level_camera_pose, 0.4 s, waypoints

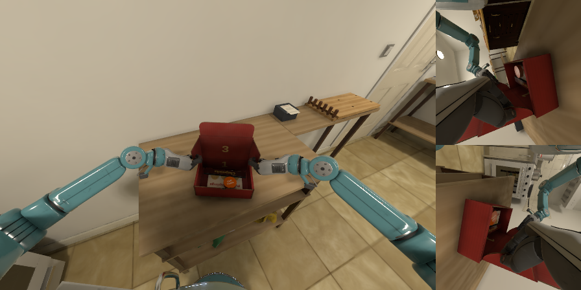R 153 445 374, -25 53 81, -96 1 -29, 0, tips 15 40 123, 20 52 125, 4 54 123. L -96 447 393, 36 53 77, -90 -1 43, 0, tips 15 -41 123, 16 -53 125, 4 -56 123. Base. Camera 581, 0 69 72, 100 0 0
R538611343475553581404501471000t500500500i500500500m500500500 L476612348536553577410499543000t500500500i500500500m500500500 B500500500

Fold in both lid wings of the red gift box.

R532616339493539592400500492000t503519492i499482492m500499499 L482617342520538590402500522000t503483493i503518492m500502500
